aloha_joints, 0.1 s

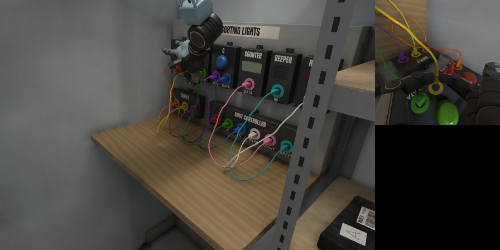R joints -3 54 0 93 -94 -46 23, 859 248 245, 30 74 -60, -10 65 75, 6, tips 0 -17 157, 30 115 165, 0 12 159, -30 124 158. Torso joints 739. Camera 255 -535 447, 57 71 -40, 79 -62 3
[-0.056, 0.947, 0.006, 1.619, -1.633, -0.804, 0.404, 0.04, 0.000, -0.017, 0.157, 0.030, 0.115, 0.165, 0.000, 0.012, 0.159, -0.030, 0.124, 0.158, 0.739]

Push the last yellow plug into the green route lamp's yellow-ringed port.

[-0.059, 0.942, 0.006, 1.619, -1.617, -0.787, 0.389, 0.00, 0.000, 0.001, 0.145, 0.030, 0.120, 0.161, 0.000, -0.018, 0.138, -0.030, 0.126, 0.156, 0.739]
